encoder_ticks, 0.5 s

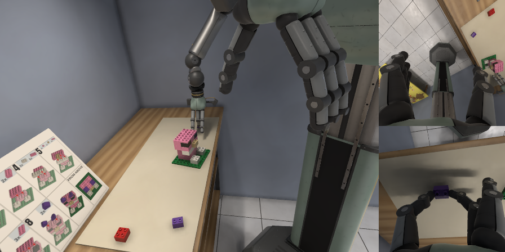R joints 88 123 -140 108 -40 -13 30, 74 -573 53, -1 0 -100, 78 62 -1, 27, tips 0 -24 145, 23 85 142, 0 20 146, -23 83 143. L joints 132 19 -111 113 -68 34 -86, 440 50 452, 0 0 -100, 0 -100 0, 126, tips 0 76 145, 23 -74 147, 0 -74 147, -23 -74 147. Torso joints 886. Base. Camera 673 204 555, -50 -73 -46, -79 60 -11
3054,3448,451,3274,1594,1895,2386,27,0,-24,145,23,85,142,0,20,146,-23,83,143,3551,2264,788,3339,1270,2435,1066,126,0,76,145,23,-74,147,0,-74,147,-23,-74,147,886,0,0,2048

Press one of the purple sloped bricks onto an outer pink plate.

2943,3472,650,3428,1481,1879,2312,12,0,-14,142,23,79,144,0,7,142,-23,78,145,3549,2263,787,3339,1272,2433,1067,126,0,76,145,23,-74,147,0,-74,147,-23,-74,147,887,0,0,2048
